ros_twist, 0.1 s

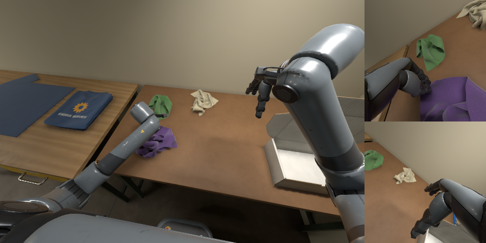R 504 -180 334, 0 0 -100, 100 0 0, 96, tips 17 -13 122, 29 106 123, 6 107 125, -18 107 121. L 572 250 57, -1 -1 -100, -92 -39 1, 0, tips 17 -36 125, 24 -51 125, 6 -51 126, -13 -47 121. Base. Head 9 49. Camera 127 12 624, 65 10 -75, 15 -99 0

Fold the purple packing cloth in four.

right_twist: {linear: {x: 0.000, y: 0.000, z: 0.000}, angular: {x: 0.00, y: 0.00, z: 0.00}}
right_gripper: {position: 0.096}
right_thumb: {thumb_x: 0.000, thumb_y: 0.000, thumb_z: 0.000}
right_index: {index_x: 0.000, index_y: 0.000, index_z: 0.000}
right_middle: {middle_x: 0.000, middle_y: 0.000, middle_z: 0.000}
right_ring: {ring_x: 0.000, ring_y: 0.000, ring_z: 0.000}
left_twist: {linear: {x: 0.002, y: 0.005, z: 0.020}, angular: {x: 0.02, y: 0.00, z: -0.10}}
left_gripper: {position: 0.001}
left_thumb: {thumb_x: 0.000, thumb_y: 0.000, thumb_z: 0.000}
left_index: {index_x: 0.000, index_y: 0.000, index_z: 0.000}
left_middle: {middle_x: 0.000, middle_y: 0.000, middle_z: 0.000}
left_ring: {ring_x: 0.000, ring_y: 0.000, ring_z: 0.000}
cmd_vel: {linear: {x: 0.000, y: 0.000}, angular: {z: 0.00}}
head: {pan: 0.00, tilt: 0.00}
